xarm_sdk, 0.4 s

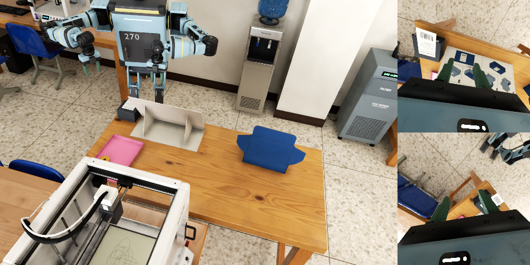R 379 -237 271, 0 0 -100, -70 71 0, 66. L 393 145 244, 13 -3 -99, 18 98 -1, 45. Base. Camera 1843 373 1219, -72 2 -69, -2 100 6
right.set_servo_cartesian([378.9, -237.3, 271.0, 180.0, -0.4, -135.2])
right.set_gripper_position(511)
left.set_servo_cartesian([392.7, 145.5, 244.3, -179.4, 7.9, 169.7])
left.set_gripper_position(348)
base.move(0.0, 0.0, 0.0)

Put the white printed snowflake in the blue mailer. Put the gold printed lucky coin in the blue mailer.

right.set_servo_cartesian([379.3, -238.3, 270.8, 179.9, -0.3, -135.2])
left.set_servo_cartesian([393.0, 144.8, 244.1, -179.5, 7.9, 169.7])
base.move(2.0, -32.1, 3.3)
